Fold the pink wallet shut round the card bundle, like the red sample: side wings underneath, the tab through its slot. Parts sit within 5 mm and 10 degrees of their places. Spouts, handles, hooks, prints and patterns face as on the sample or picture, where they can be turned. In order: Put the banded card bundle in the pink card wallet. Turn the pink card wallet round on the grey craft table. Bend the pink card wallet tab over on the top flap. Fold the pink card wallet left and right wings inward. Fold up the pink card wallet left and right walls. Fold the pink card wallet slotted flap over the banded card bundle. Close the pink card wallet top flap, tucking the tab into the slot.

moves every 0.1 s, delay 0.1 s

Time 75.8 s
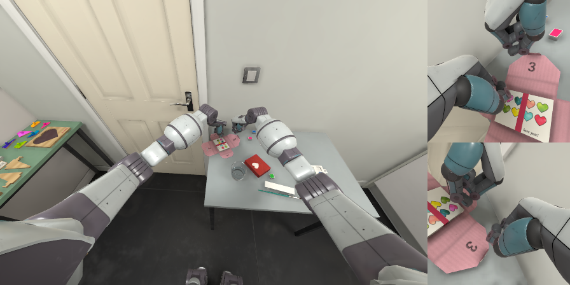C548 R542676429511599508442500581000t547578627i530553579m507550580e590622298 L506676419497598482458483411000t547422627i529447579m508450580e422619319

R488516499 L477502503506514498500i501501501
R492520499 L476502503506515498500
R495521500 L476502503506515499500
R497518500 L477501503506515499500
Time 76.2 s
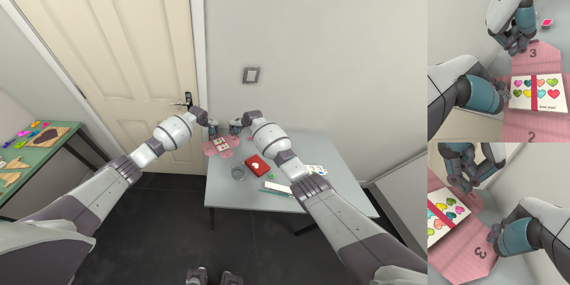C548 R538682429511599508442500581000t547578627i530553579m507550580e586623298 L497676420496600491441491420000t547422627i530447579m508450580e412619316

R499515500 L477501503506515500500t499498499
R500512500 L476501503506515500500
R500509500 L477500503505515500500e481491498
Rt499503499 L479502502504513501500
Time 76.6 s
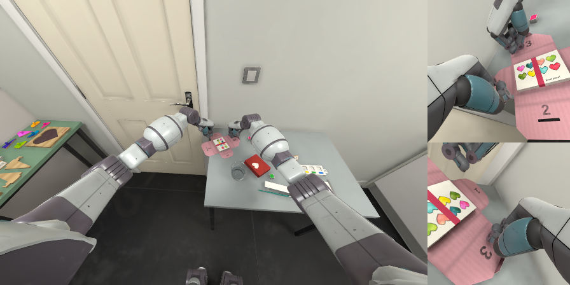C548 R537688429511599508442500581000t547578626i530553579m507550580e584624298 L487676422495600501425497434000t547422627i530447579m508450580e404617314

R500504499 L484503503504511501500
Rt499503500 L486508502503510501500
L485509503504510501500
Rt499503500 L484511502504511501500
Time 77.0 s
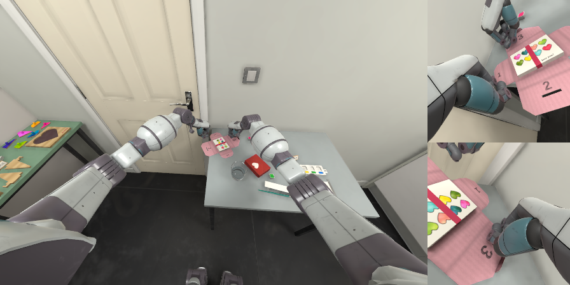C548 R537688429511599508442500581000t547579626i530553579m507550580e583625298 L480678424494600507416499446000t547422627i530447579m508450580e399615313

L484515501504511502500
L489518500
Rt498503499 L496517499
L502514498500500500500
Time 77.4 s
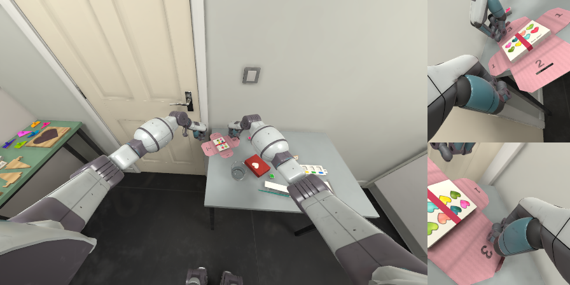C548 R537688429510599508442499581000t547579626i530553579m507550580e584625298 L475684424494599513410500456000t547422627i530447579m508450580e398615312

L503510497
L503506494
L504502491
L504500488500498500500
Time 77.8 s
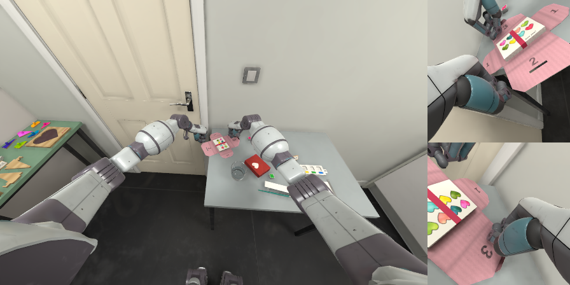C548 R537688429510599508442499581000t547579626i530553579m507550580e584625298 L476687422494599513410500456000t547422627i530447579m508450580e398617311

L504500486500496500500
L504500485500494500500
L505501485500494500500
Ri500500501 L506500486500494500500
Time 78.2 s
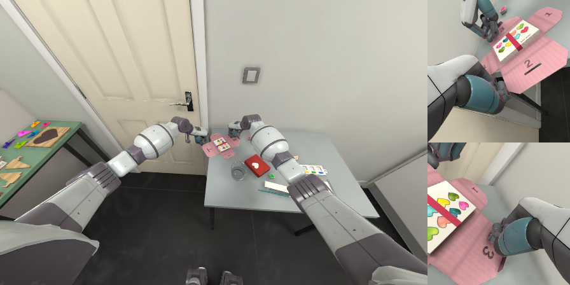C548 R537688429510599508442499581000t547580626i530553579m507550580e584625298 L478687416493599512413500451000t547422627i530447579m508450580e395619307

L506500486500495500500
L506500488500496500500
Ri500499500 L505500490500496500500
Ri500499500 L504501493
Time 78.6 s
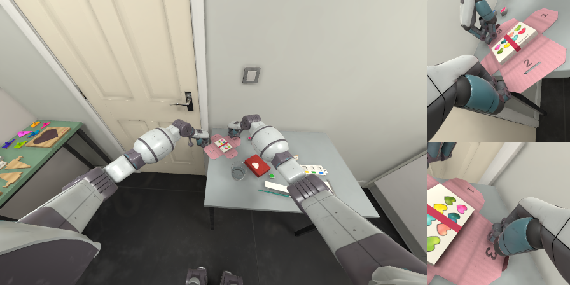C548 R537688429510599508442499581000t547580626i530554579m507550580e583625298 L480687411492599512416500445000t547422627i530447579m508450580e392621303

Ri499500500 L503501495500498500500
L501501498
Lt499497498
Lt499498499
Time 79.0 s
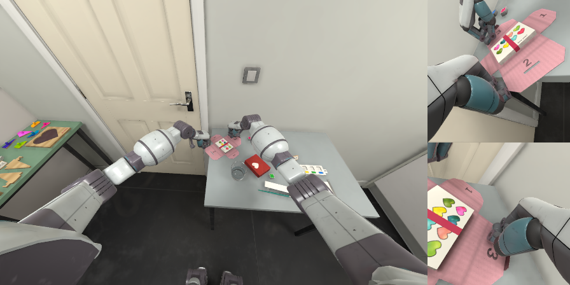C548 R537688429510599508442500581000t546580626i529555579m507550580e583625298 L481687409492599512418500443000t547422627i530447579m508450580e392622302

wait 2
R501499500 L499498502
R501492500 L497495504
R497483494500502499500 L497488505
R492476484500506499500t499501499 L498481503
R488481472499509499500t500500499 L502481506
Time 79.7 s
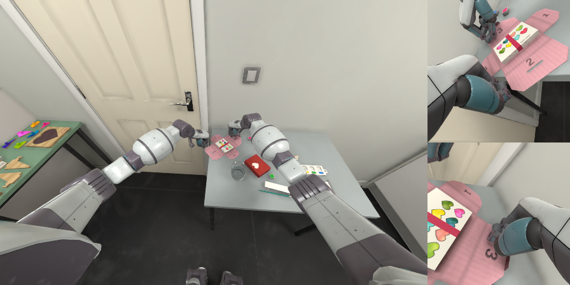C548 R537685428511599508442500582000t546579627i529555579m507550580e585625297 L480685410492599512418500443000t547422627i530447579m508450580e391621302

R489491466498511499500t501499499 L506488513500502501500
R491499461498512499500 L512495525501504501500
R493502459498513499500 L517499536502505502500
R495502457498514499500t500501499e506519470 L519500541503506503500
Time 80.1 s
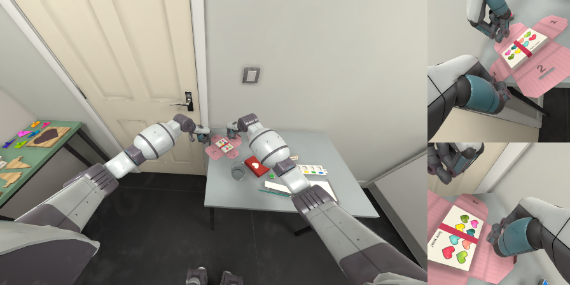C548 R533679416513599505454502589000t547578627i529555579m507550580e588631289 L482679416492599513416500445000t547422627i530447579m508450580e395619307

R496501456498515498500 L520499541504506503500
R497501457498514498500i500499500 L517503537504505503500
R496503460497514498500 L514511529502504502500
R498505465498513498500t499502499 L508515518502503501500
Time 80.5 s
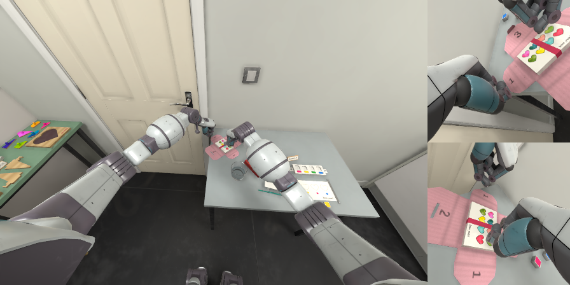C548 R531679398516599501473504596000t547578627i529554579m507550580e589639277 L490679432489598518412499452000t547422627i530447579m508450580e409615318

R498505469498513497500i501498500 L504513509
R499508473498512497500 L500511501
R499510478498510497500 L500508498
R500513487499506498500 L499506499
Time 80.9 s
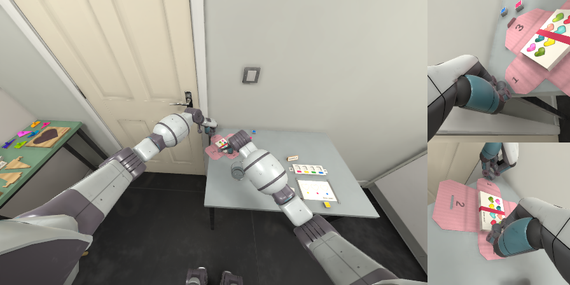C548 R531681385518598496491506599000t547578627i530553579m507550580e587645268 L492684437489598519411499454000t547422627i530447579m508450580e416615321

R499516496t499502499 L500506499t499498499
R499513503 Lt499498499
R499507506 Lt499497499
R499502507
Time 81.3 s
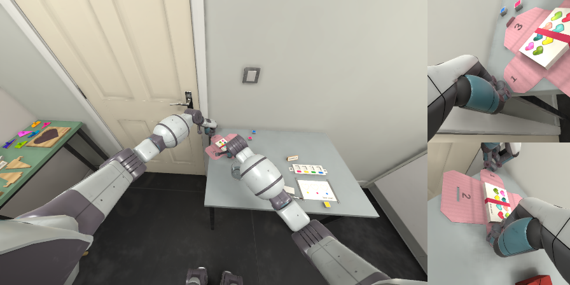C548 R531687383519598494496507600000t547578627i530553579m507550580e585647266 L492685437489597520411500454000t547421626i530447579m508450580e417615321

R500501506t499503499 L501505500t498497500
R502499502 L501505500
R505496498 Lt498497500
R514495493t499504498
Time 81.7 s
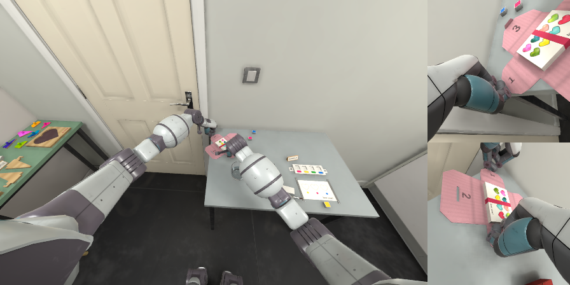C548 R531687384519598494496507600000t547578627i530553579m507550580e585646267 L492685437490598520411500455000t547421626i530447579m508450580e417615321

R527495489t499503498e524498488
R536497486e530497483 Li499500501
R537498485t499502499e530496481
R528500489
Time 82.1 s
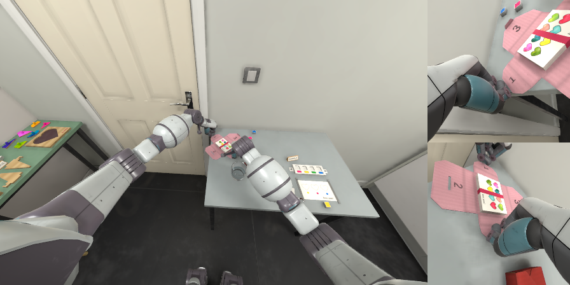C548 R540685379519598494496507600000t547578627i530553579m507550580e593646262 L492685437490598519411500455000t547421626i530447579m508450580e416615321

R515505494
R504510498
R500510501
R500507502
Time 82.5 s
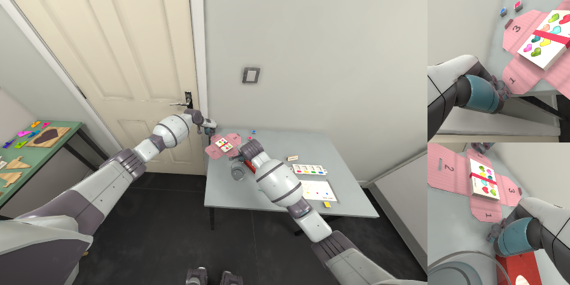C548 R547686376519598494496507600000t547578628i530553579m507550580e598645257 L492685437490598520411500455000t547420626i529446579m508450580e416615321

R500507501
R500507501t499503499
Rt499503499
hold
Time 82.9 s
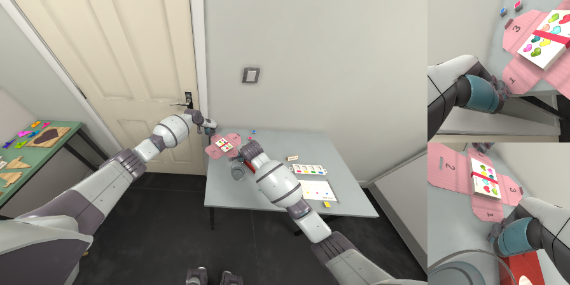C548 R547687377518598495496506600000t547579626i530553579m507550580e598646257 L492685437490598520411500455000t546420626i529446579m508450580e417615321

hold
R501503506t499503500 L502503501
R501501511i500499501 L503501502i500500501
R500501512t499504500 L504501501
R499501508 L503501500
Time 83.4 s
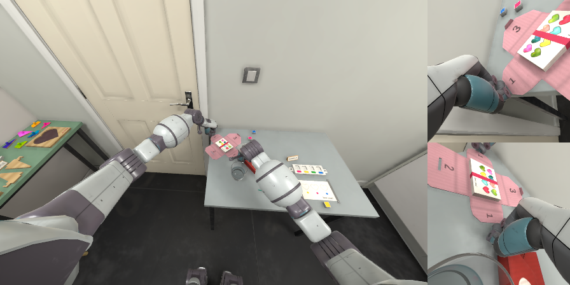C548 R547687378518598495495506600000t547579626i530553579m507550580e598645258 L493685437490598519411500454000t546421627i529446579m508450580e417615321

R499502503499501499500t498505498 L502501498t499497499i499500500
R499503502 L502501497500500501500i499500500
R499501502t498506496 L502500498
R499500502t499507496 L502499499t501496497i501500500e498496502
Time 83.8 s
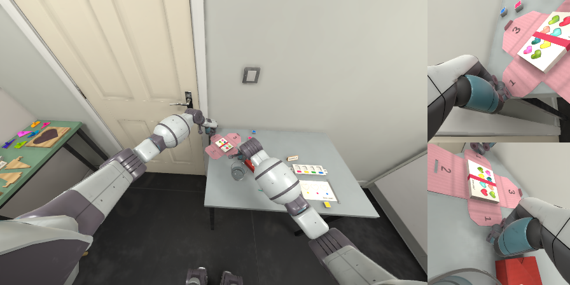C548 R546687379518598494496506600000t546578628i530553580m507550580e597645259 L493684436489597520411499454000t545421628i528445579m508450580e417615321

R499498502t499507495i500501500 L503498499e497496502
R499497502t499507494i500501500 L503496498t501496496
R498496502i501500500 L503496495t501495495
R497494503t499508492i500499500 L504495494
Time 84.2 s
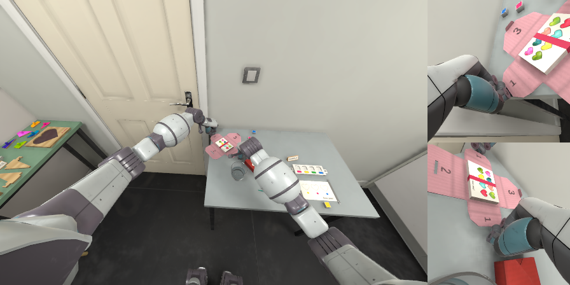C548 R546686379519598494496507600000t546578629i530554579m507550580e596645259 L493683436488597520411499454000t545421628i529445579m508450580e416614321

R495492505 L505494494
R494493506t500509491 L507496493t502496496i500501501
R494493508t500509491 L507498491t502496496
R493494509t500509492 L508499490
